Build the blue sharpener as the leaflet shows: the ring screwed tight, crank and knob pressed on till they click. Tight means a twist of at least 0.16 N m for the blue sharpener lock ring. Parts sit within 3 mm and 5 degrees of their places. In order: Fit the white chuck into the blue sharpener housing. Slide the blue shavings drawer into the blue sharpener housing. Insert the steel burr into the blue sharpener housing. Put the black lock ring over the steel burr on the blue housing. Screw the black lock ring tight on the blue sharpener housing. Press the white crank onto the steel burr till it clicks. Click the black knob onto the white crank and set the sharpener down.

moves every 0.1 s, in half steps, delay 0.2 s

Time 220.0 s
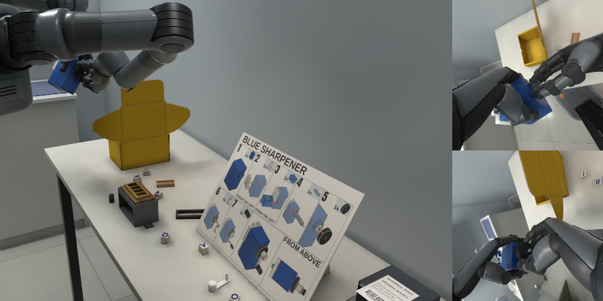C522 R390573595416493553513593533038t517519623i526573624m506573624r486543556e472525492 L378575600460579454459440432051t517485624i527418625m506418625r484417621e295516613

Li498534491m500520495r496508499
Li498534491r496507500
Li498534491r496507500
Lt506445475i498534491r496507499
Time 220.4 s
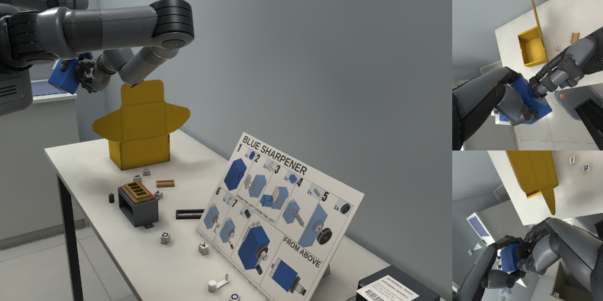C522 R390573595416493553506597523038t517519623i526573624m506573624r486543556e472524492 L378575599460579454459440432051t517485624i527418625m506418625r484417621e295516613

R495500503500498500500 Li498534491r496508499
R493500504 Li498534491r496508499
R493500504 Li498534491r496508500
R493500504502500500500 Li498534491r496508500
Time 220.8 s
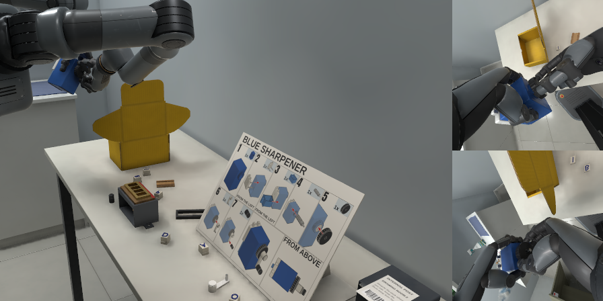C522 R390573596415493552506597523038t517519624i526572624m506573624r486543556e472524494 L378575600460579454459439432051t516485624i527418625m506417625r484417621e295516613

R500500498500500500500 L500498498t508446476i498534491r496508499
Li498534491r496508499
Li498534491r496508499
Li498534491r496508499
